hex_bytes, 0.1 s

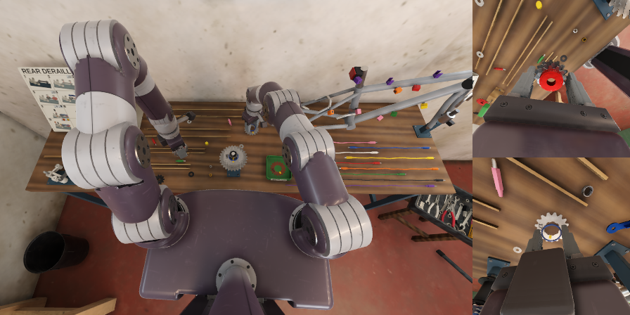R 77 860 555, 0 100 0, 80 0 60, 40. L -221 718 363, 0 100 0, 50 0 -87, 61. Base. Camera 1669, 0 91 41, 100 0 0

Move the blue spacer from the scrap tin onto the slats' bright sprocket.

7FE802836800800800995800800800800800800749800800800
